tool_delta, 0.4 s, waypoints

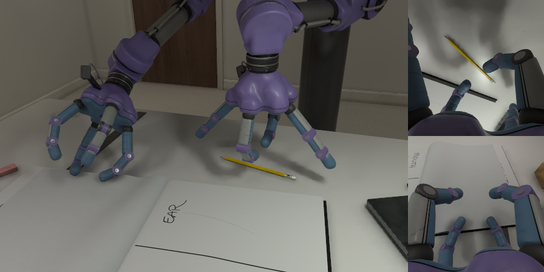R -258 375 622, -29 54 -79, -53 59 60, 80, tips 0 -50 179, 50 0 179, 0 50 179, -50 0 179. L 101 388 661, 0 100 -1, 51 0 86, 41, tips 0 32 163, 142 0 161, 0 -29 162, -142 0 161. Camera 430, -2 46 89, 100 4 0

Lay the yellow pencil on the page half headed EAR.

R493506501500500500515t500500500i500500500m495515503r497502500 L501498536499501502485t500492500i503500497m500507501r497500496
